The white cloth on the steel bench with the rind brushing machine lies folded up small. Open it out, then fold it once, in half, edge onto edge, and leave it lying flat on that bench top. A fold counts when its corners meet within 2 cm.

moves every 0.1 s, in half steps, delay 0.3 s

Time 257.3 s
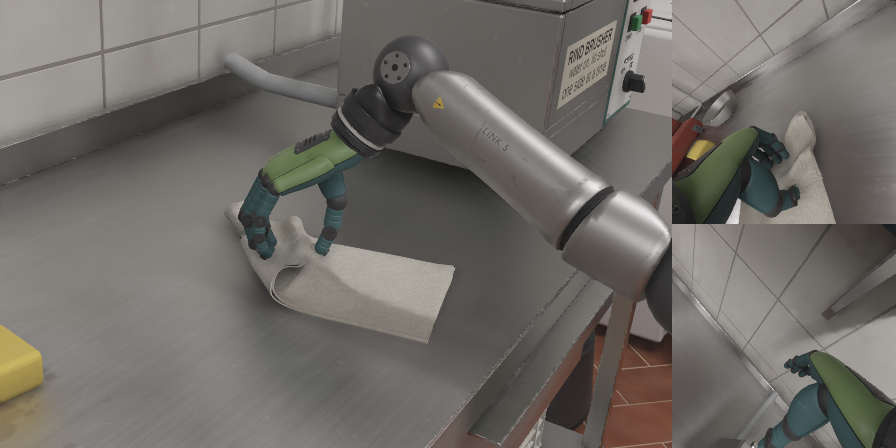C524 R494515563500600499403500526096t515488623i521606624m504606625r487607622l472604602e579502608 L497605476501600500600499495041t515481624i521425625m504425625r488425621l472423609e581582419

Lr500504500l500506500
Lt500496500i500504500m500505500r500504500l500506500
Lt500497500i500504500m500505500r500504500l500505500
Lt500497500i500504500m500505500r500504500l500505500
Lt500497500i500504500m500505500r500504500l500505500
Lt500496500i500504500m500505500r500504500l500505500
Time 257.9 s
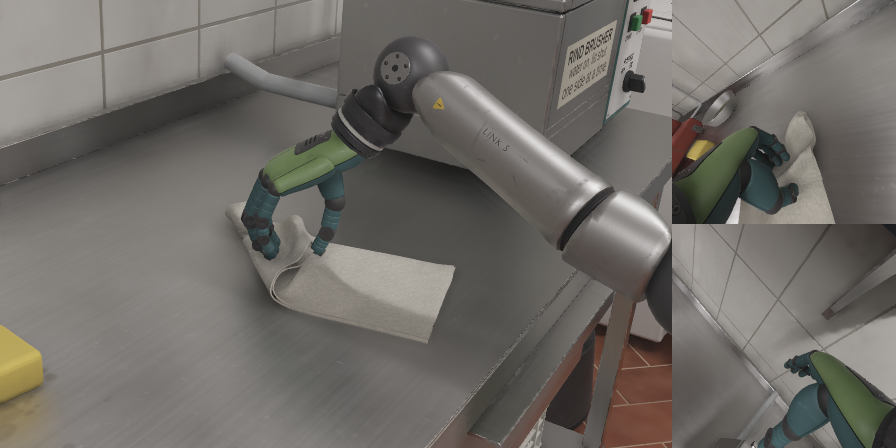C524 R494515563500600499403500526096t515488623i521606624m504606625r487607622l472604602e579502608 L497605476501600500600499495032t515476624i521429625m504430625r488429621l472430609e581582419

Lt500496500i500504500m500505500r500504500l500505500
Lt500496500i500504500m500505500r500504500l501505500
Lt500496500i500504500m500505500r500504500l501505500
Lt500496500i500504500m500505500r500504500l500505500
Lt500496500i500504500m500505500r500504500l500504500
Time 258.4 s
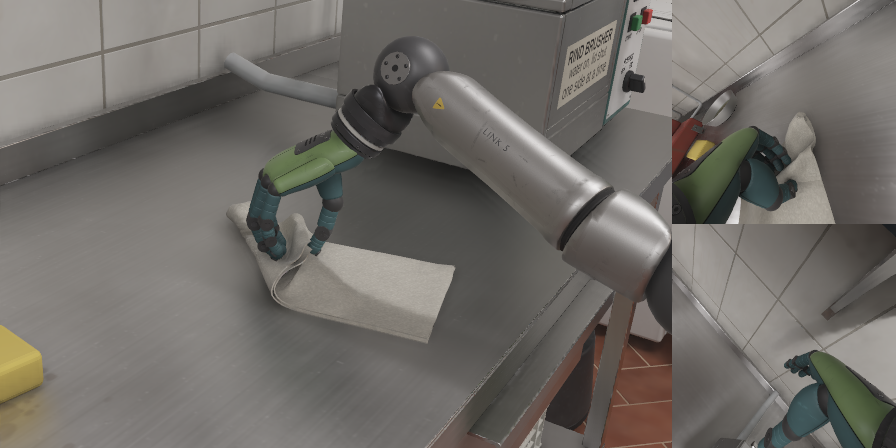C524 R494515563500600499403500526096t515488623i521606624m504606625r487607622l472604602e579502608 L497605476501600500600499495020t515472624i521436625m504438625r488436621l472438609e581582419

Lt500496500i500504500m500505500r500504500l500505500
Lt500495500i500505500m500505500r500504500l500505500
Lt500495500i500505500m500506500r500504500l500505500
Lt500495500i500505500m500506500r500505500l500504500
Lt500494500i500506500m500506499r500505500
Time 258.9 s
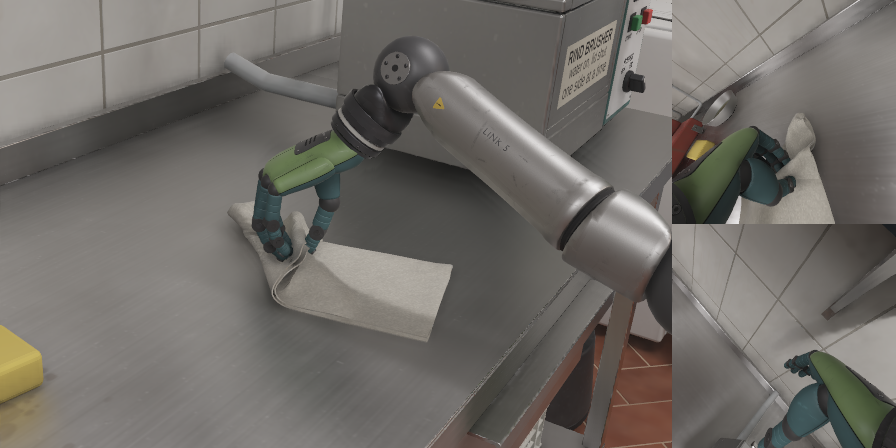C524 R494515563500600499403500526096t515488623i521606624m504606625r487607622l472604602e579502608 L497605476501600500600499495008t515466624i521442625m504445626r488442621l472445609e581582419

Lt500492499i500507499r500505500
Lt500497499i500508498r500505500
Lt501489497i499506498m500505498
Lt501484495i499507497m500506497
Lt502480494i499508497m500506497
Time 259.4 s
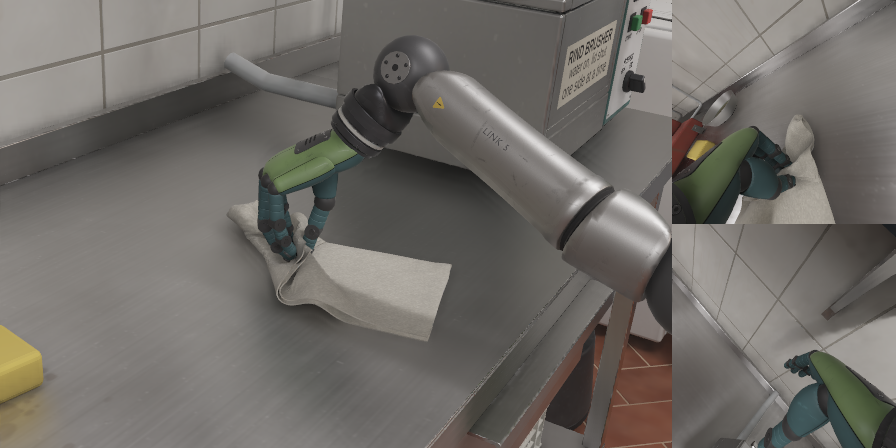C524 R494515563500600499403500526096t515488623i521606624m504606625r487607622l472604602e579502608 L497605476501600500600499495002t515465626i522446627m504450627r487449622l472451609e581582419

hold
hold
hold
L498498501
L495486499
L491472496i499508497
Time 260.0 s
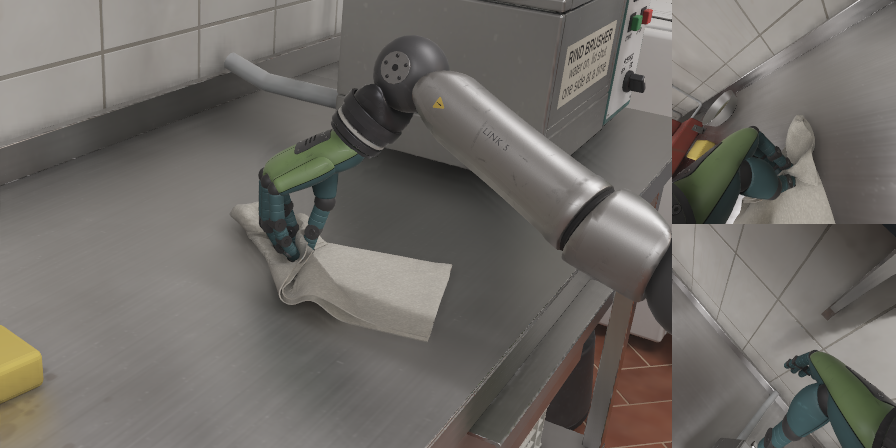C524 R494515563500600499403500526096t515488623i521606624m504606625r487607622l472604602e579502608 L497605476501600500600499495000t514465626i522450626m503451627r488453621l472451609e581582419

L490464495
L490468495
L493480497
hold
hold
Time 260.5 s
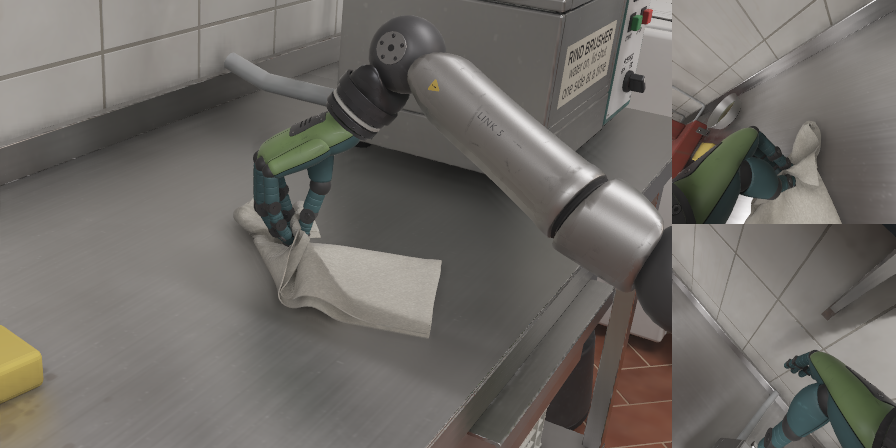C524 R494515563500600499403500526096t515488623i521606624m504606625r487607622l472604602e579502608 L495599475501600500600499495000t515465626i522450626m503451627r488453622l472451609e579581419

L499500498
hold
hold
hold
hold
L503510501
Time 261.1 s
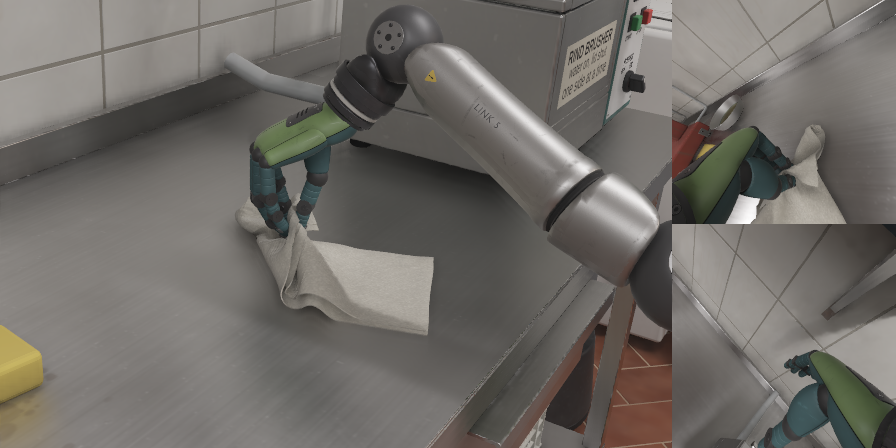C524 R494515563500600499403500526096t515488623i521606624m504606625r487607622l472604602e579502608 L495597474501600500600499495000t515465626i522450626m503451627r488453622l472451609e578580419

L503522501499500503500
L503528501
L503530501500500504500
L501524502
L501518502
L497512499t501486496i499504499m501502498r500497500l500497500
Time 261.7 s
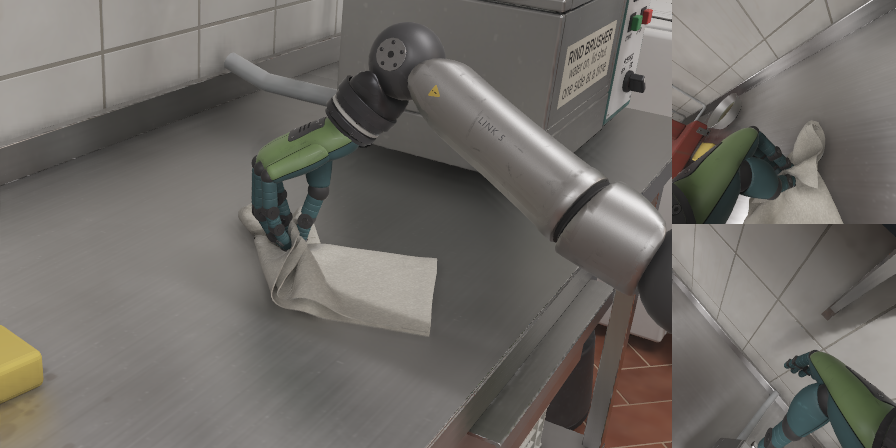C524 R494515563500600499403500526096t515488623i521606624m504606625r487607622l472604602e579502608 L495602474499600500600501495000t515465626i522450626m503451627r488453622l472451609e580581419

L496508500t501489497i499501499m501500498l500496500
L494506501t500498498i499494499m501492499r500490500l500490501
L493506500t500494499i499496501m501497500r500496500l500496500
L493504500t501500499i499493499m500492500r500493500l500494500
L493504500t501499499i500495499m500495500r500497500l500497500
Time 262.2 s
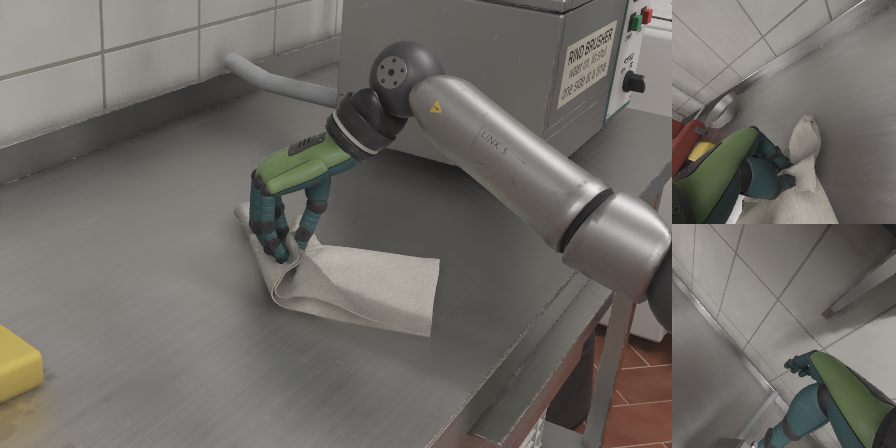C524 R494515563500600499403500526096t515488623i521606624m504606625r487607622l472604602e579502608 L495605475498600500600502495000t515464626i522448626m504449625r488450621l472448609e581582419

L494504501t501506498i500489497m500489499r500492500l500493500
L494504501t500502499i500494499m500495501r500498500l500498500
L493502500500498500500t500508499i500490499m500491500r500494500l500494500
L493502500500496500500t500509500i500491500m500491501r500494500l500493500
L495502499500496500500t500513500i500488500m500485500r500490500l500489500
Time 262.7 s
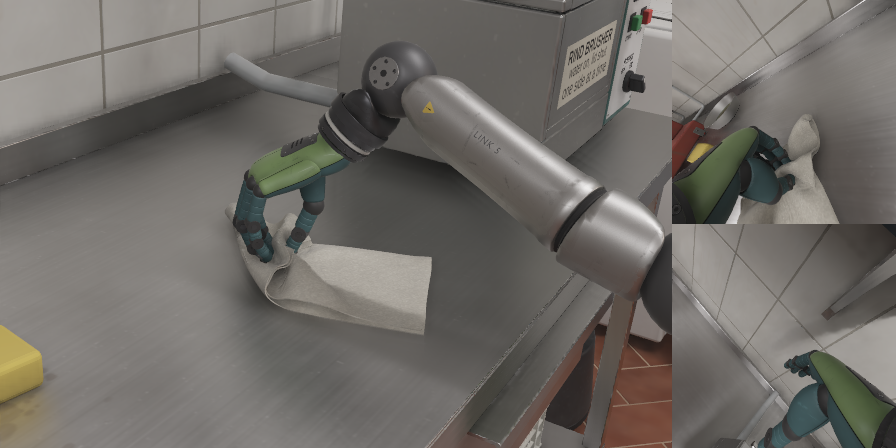C524 R494515563500600499403500526096t515488623i521606624m504606625r487607622l472604602e579502608 L493605475498600500600502495012t515465624i521439624m504438624r487440621l472438609e580582420

L495502499500494500500t500506501i500496502r500494500l500493500
L495502499500494500500t500510501i500495502m500486500r500491500l500491500
L493502500499494498500t500509501m500489500
L492502498499494498500t500513500i500491500m501488499r500491500l501491500
L493502497500494500500i500493500m501495500r500496500l501496500
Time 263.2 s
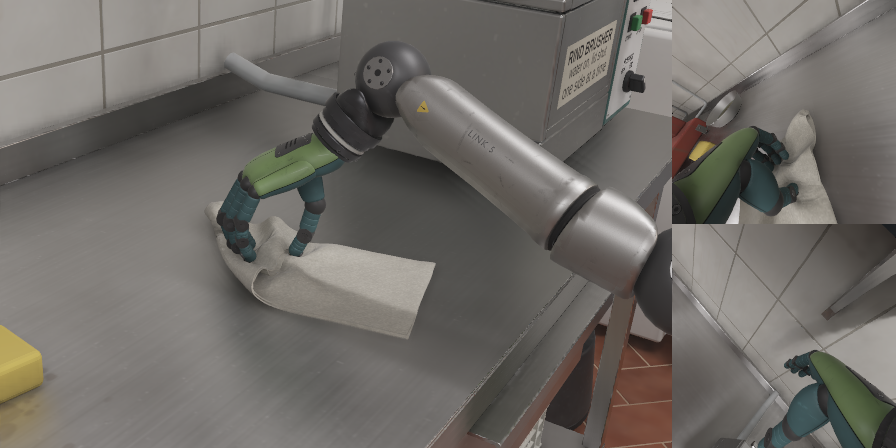C524 R494515563500600499403500526096t515488623i521606624m504606625r487607622l472604602e579502608 L491605475498600500600502499037t515477624i521427625m504424624r487430621l472427610e579583421

L495502499500496500500t500511499i501489500m500500501r500493500l500494500
L495502499500496500500t500509499i501490500m499504501l500495500
L493502497500494500500t500510500i500489500m499502501r500494500
L493502497500494500500t500504501i500490500m500498501r500494500l500495499
L493502497500494500500t500499501i500492500m500496501r500495500l501498500
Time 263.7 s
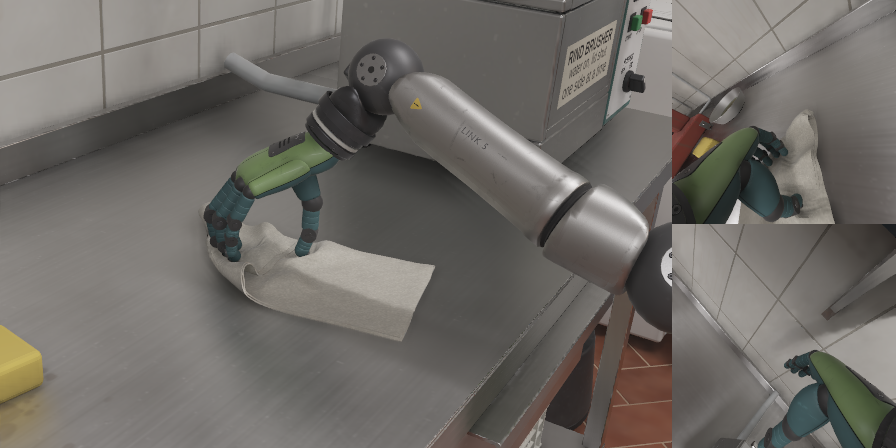C524 R494515563500600499403500526096t515488623i521606624m504606625r487607622l472604602e579502608 L489605474498600500600502504062t515492624i521417625m505413625r487419621l472416610e578583423

L493502497499494498500t500500501i500493499m500493500r500494500l500496499
L493502497499494498500m500493500l500496499
L493502497500494500500t500504500i500495499m500492500r500495500l500495498
L493502497500494500500t500504499i500501500m500492500l500495498
L493502497t500506499i500501501m499491500r500495500l500495498
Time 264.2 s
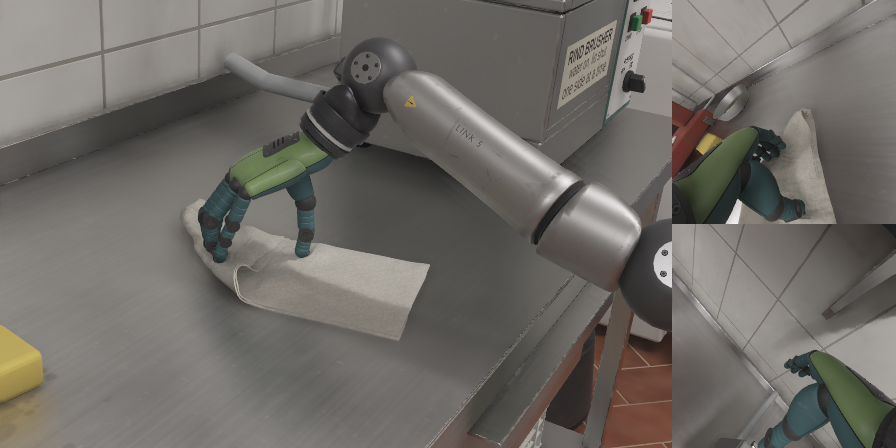C524 R494515563500600499403500526096t515488623i521606624m504606625r487607622l472604602e579502608 L488605473498600500600502510075t515497625i521404625m504410625r487410622l473410609e577583425

L495502499500496500500t500506499m499493500
L493502497500494500500t500505500m500494500r500497500
L493502497500494500500t500505500i500498500m500494500r500496500l500497499
L493502497500494500500
L493502497500494500500t500505499i500496500m500493500r500495500l500496498
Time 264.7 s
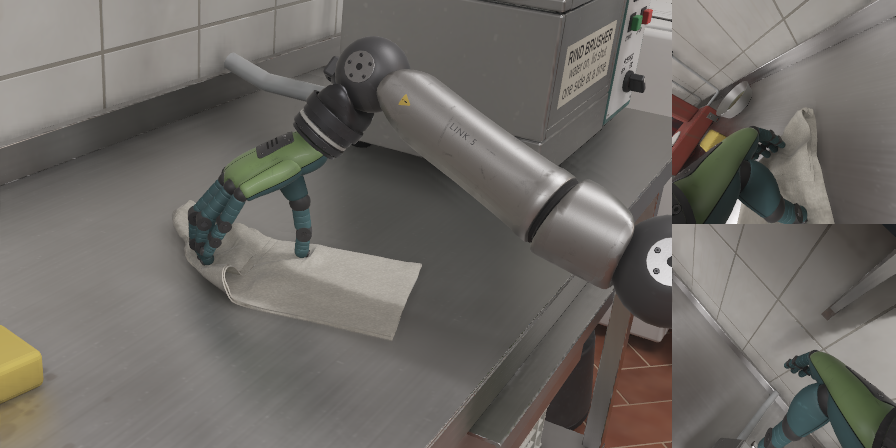C524 R494515563500600499403500526096t515488623i521606624m504606625r487607622l472604602e579502608 L486605473498600500599502514088t515504624i521402625m504400625r487403622l472403606e576583426

L495502496t501505499
L496502498502498499500m500497500
L499500498
L499488498499498498500t500500499m500501500
L499478498i499501500m500499500r500502500l500501501
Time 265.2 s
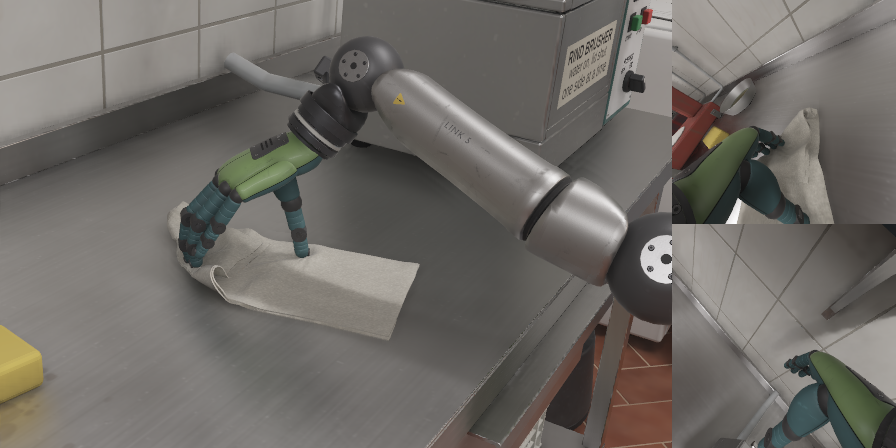C524 R494515563500600499403500526096t515488623i521606624m504606625r487607622l472604602e579502608 L484605472498600500598502519096t515511623i521398625m504392625r487397622l472399604e575583427

L498472501500500500500t500492502i499506501m500505500r500507500l500505503
L500472500t500492502i500503500m500504500r500502500l500502501
L498472497500502500500t500488501i500507500m500509500r500505500l500504502
L495468496500504500500t500487500i500510499m500512500r500509500l500507503
L494460494501506497500t500489500i500511500m500512500r500512500l500511503
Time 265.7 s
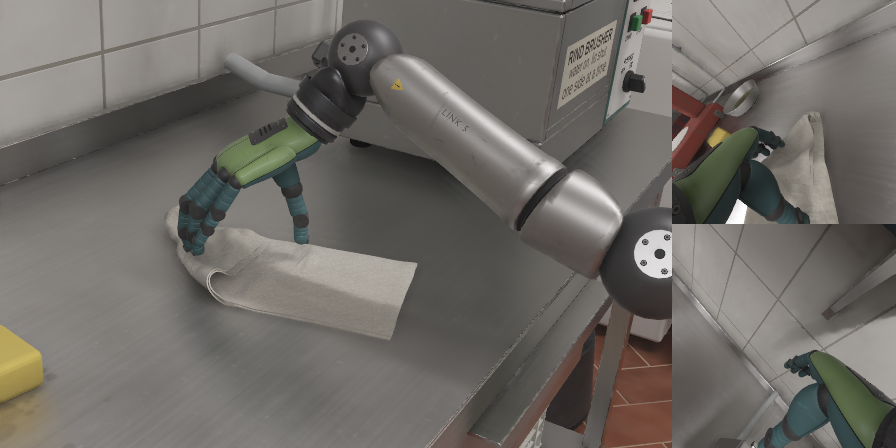C524 R494515563500600499403500526096t515488623i521606624m504606625r487607622l472604602e579502608 L484601472498600500598502520095t515508624i521402626m504395625r487401622l472402605e574582428

L492454495501506497500t500489500i500511500m500512500r500512500l500511502
L492458495501504497500t500488500i500512500m500512500r500512500l500511500e477478493
L495470496501504497500t500490500i500510500m500512500r500511500l500504500e484482493
L498486497t500497500i500505500m500510500r500505500l500505500
L499496498t500498500i500502500m500505500r500503500
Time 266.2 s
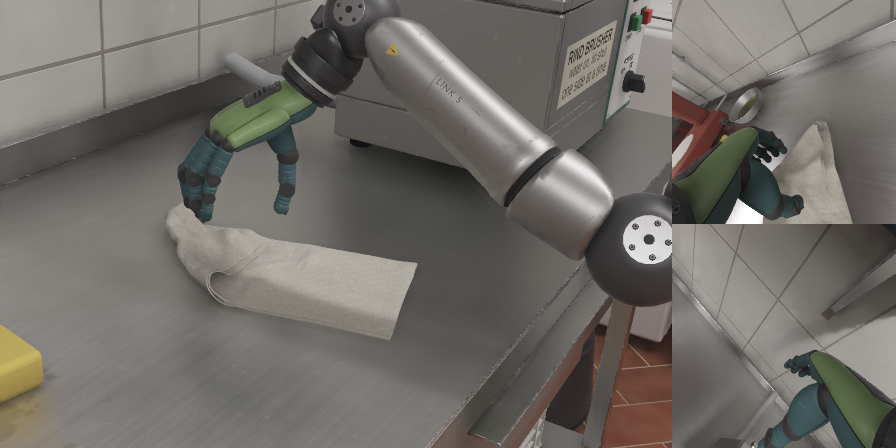C524 R494515563500600499403500526096t515488623i521606624m504606625r487607622l472604602e579502608 L483591471500600500599500516060t515490625i521417626m504412625r487415622l473416609e570579427

Lt500500499i500502500m500499500
Lt500494499i500504499m500500499
L498502501500498500500t499500500i500501500m500501500
L495512508500492500500t500496500i500502500m500503500
L493526516500486500500t500501500i500498500
L492540521498478501500t500501500
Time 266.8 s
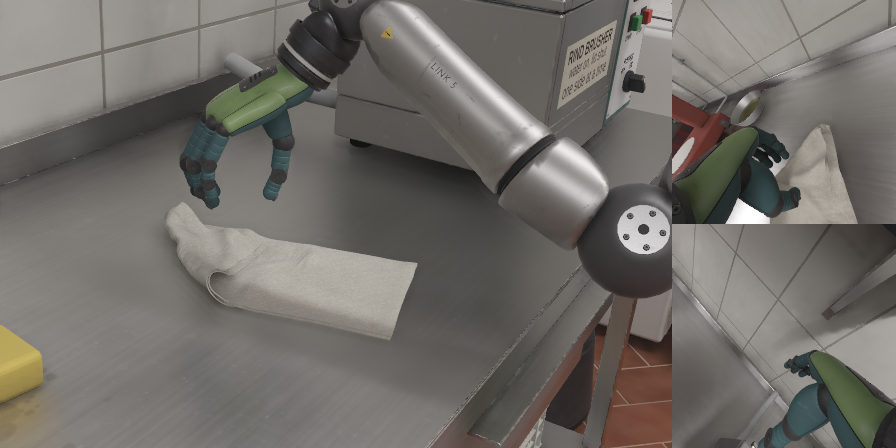C524 R494515563500600499403500526096t515488623i521606624m504606625r487607622l472604602e579502608 L483588470501600500599499514043t515481624i521426625m504422625r487424622l473422609e568576426

L492550521499472503500
L493550516499472503500
L496546509498476501500
L499532505498486501500
L501522502500494500500
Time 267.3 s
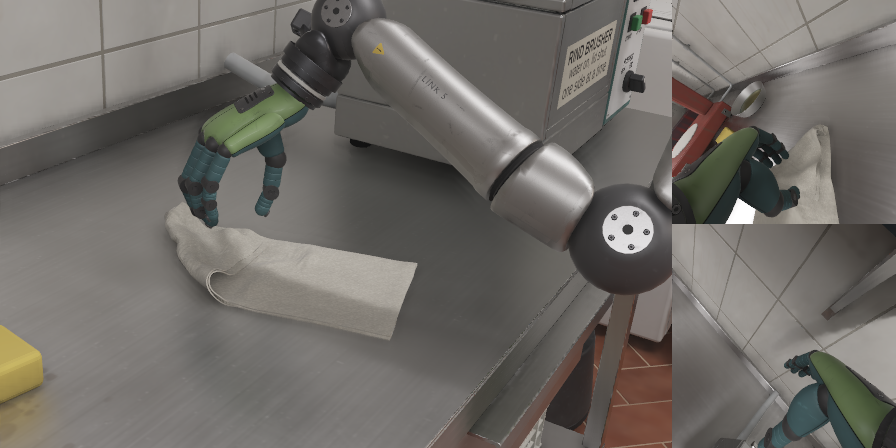C524 R494515563500600500403500526096t515488623i521606624m504606625r487607622l472604602e579502608 L481596474500600500595500530041t515481624i521425625m504425625r487424622l473422609e568579433

L500514500
L500512500
L500508500
hold
hold
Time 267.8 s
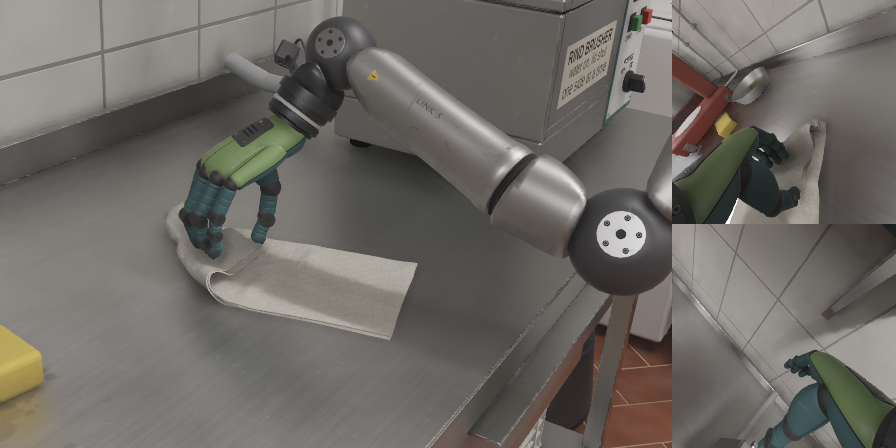C524 R494515563500600500403500526096t515488623i521606624m504606625r487607622l472604602e579502608 L480604475499600500591501541041t515481624i521425625m504425625r487424622l473422609e569582437

Lt500496500i500504500m500504500r500505500l500505500
hold
Lt500496500i500504500m500504500r500505500l500505500
Lt500496500i500504500m500504500r500505500l500505500
Li500504500m500504500r500505500l500505500
Lt500496500i500504500m500504500r500505500l500505500
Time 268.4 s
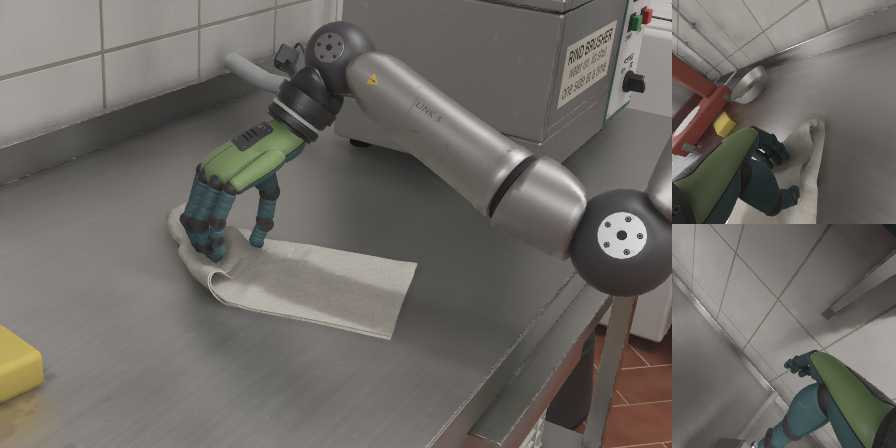C524 R494515563500600499403500526096t515488623i521606624m504606625r487607622l472604602e579502608 L480605475499600500591501541036t515479624i521428625m504428625r487428622l473426609e569582437

Lt500496500i500504500m500504500r500505500l500505500
Lt500496500i500504500m500504500r500505500l500505500
Lt500496500i500504500m500505500r500505500l500505500
Lt500496500i500504500m500505500r500506500l500505500
Lt500495500i500504500m500505500r500506500l500505500
